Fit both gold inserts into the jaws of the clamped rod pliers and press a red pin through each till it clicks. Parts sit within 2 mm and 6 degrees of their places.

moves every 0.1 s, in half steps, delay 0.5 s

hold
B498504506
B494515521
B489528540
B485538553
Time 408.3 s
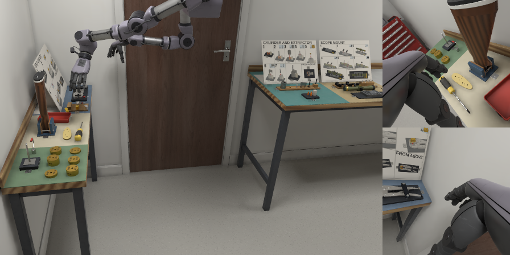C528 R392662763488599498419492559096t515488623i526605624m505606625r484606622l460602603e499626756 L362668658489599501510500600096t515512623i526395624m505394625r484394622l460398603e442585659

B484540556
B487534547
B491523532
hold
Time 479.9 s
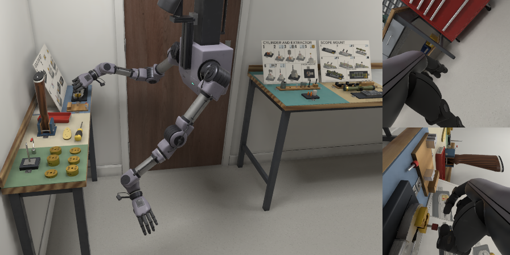C528 R332705725417555487504483401009t515529608i522563610m505543574r489540566l473538559e447692776 L460803552531594484467526591096t515512623i526395624m505394625r484394622l460398603e492705602

R502508499
R504512498
R504514498
R502514499
R502514499
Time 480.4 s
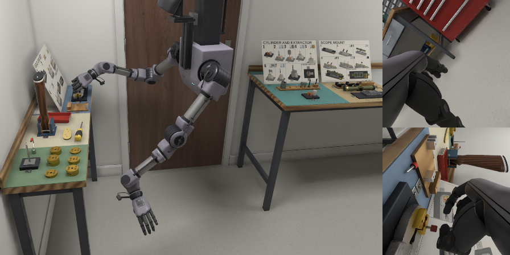C528 R332705725419557489504486401009t515529608i522563610m505543574r489540566l473538559e446693775 L460803552531594484467526591096t515512623i526395624m505394625r484394622l460398603e492705602

R503514501
R503514501t503499502
R503516501t504498503
R503516501t505498503
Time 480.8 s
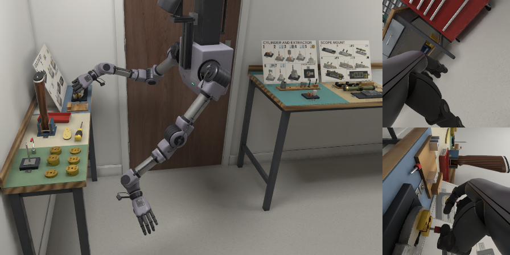C528 R333707724419557489504486401009t515530608i522563610m505543574r489540566l473538559e446693775 L460803552531594485467526591096t515512623i526395624m505394625r484394622l460398603e492705602

R504518500t506497503
Rt507497503
R502518499t507496503
Rt508496503
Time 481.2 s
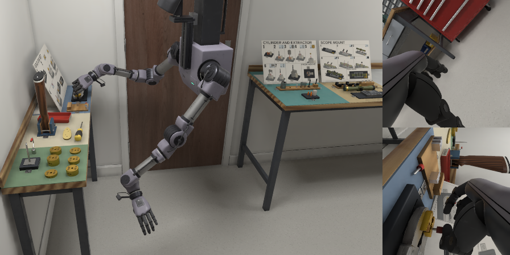C528 R333708724419557489504486401007t512531607i522563610m505543574r489540566l473538559e447694775 L459803552531594485467526591096t515512623i526395624m505394625r484394622l460398603e492705602

Rt509496504
Rt509496504
R503516501t509496504
R503504501497500499500
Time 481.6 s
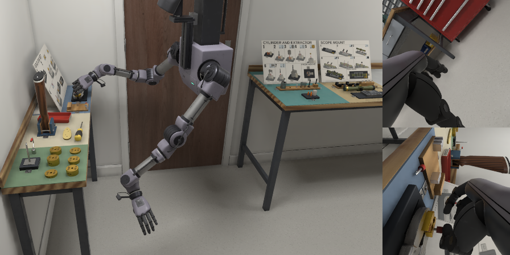C528 R333708724418557489504486401007t512532607i522563610m505543574r489540566l473538559e447694775 L459803552531594485467526591096t515512623i526395624m505394625r484394622l460398603e492705602

R501496502t507496502
R498492501
R498490501
R498492501t502498500
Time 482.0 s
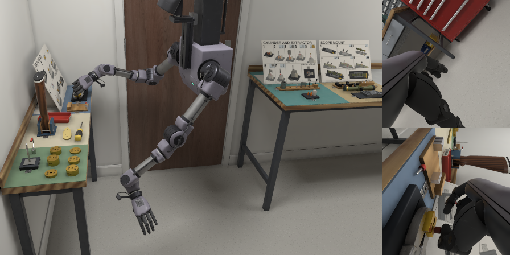C528 R333708724419557489504487401008t515531609i522563610m505543574r489540566l473538559e447694774 L459803552531594485467526591096t515512623i526395624m505394625r484394622l460398603e492705602

R498492501
Rt495502498
Rt494503498
hold
